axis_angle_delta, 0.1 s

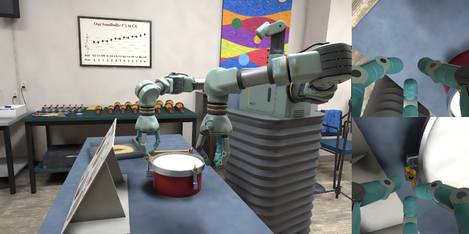R 618 -88 150, 0 0 -100, -38 92 0, 18, tips 0 -19 147, 6 11 143, -17 10 147. L 517 220 196, 0 0 -100, 90 -44 0, 21, tips 0 19 147, 16 -9 146, -17 -9 147. Base. Camera 961 793 462, -46 -87 -18, -88 47 2

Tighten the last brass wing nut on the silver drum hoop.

right position: -0.2 -0.4 0.5; rotation: 0.05 0.39 0.92 0.3; gripper: 2.1; thumb: 0.0 0.0 0.0; index: 1.0 -0.2 0.3; middle: 0.0 0.0 0.0
left position: 0.0 0.0 0.0; thumb: 0.0 0.0 0.0; index: 0.0 0.0 0.0; middle: 0.0 -0.1 0.1
base: 0.0 0.0 0.0
